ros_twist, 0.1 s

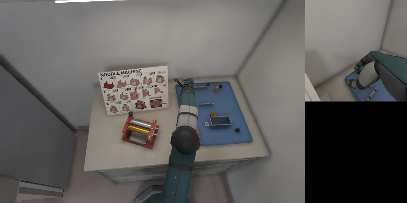R 611 -544 145, 66 2 -75, 2 -100 0, 21, tips 15 21 124, 16 72 125, 6 43 74. Base. Camera 155 -1 1012, 43 -30 -85, -56 -83 0

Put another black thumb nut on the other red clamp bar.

twist: {linear: {x: -0.016, y: -0.218, z: -0.129}, angular: {x: -0.02, y: 0.00, z: -0.17}}
gripper: {position: 0.021}
thumb: {thumb_x: 0.000, thumb_y: 0.000, thumb_z: 0.000}
index: {index_x: 0.000, index_y: 0.000, index_z: 0.000}
middle: {middle_x: 0.000, middle_y: 0.000, middle_z: 0.000}
cmd_vel: {linear: {x: 0.000, y: 0.000}, angular: {z: 0.00}}
